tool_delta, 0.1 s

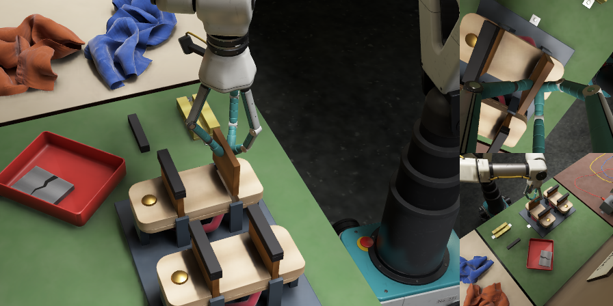R 2 767 817, 0 100 0, 94 0 35, 4, tips 0 -11 197, 4 6 196, -2 6 196. Camera 922, 1 69 73, 100 -1 0

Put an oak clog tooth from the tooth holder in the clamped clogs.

R500499501499497502559t500539480i459472471m540472471
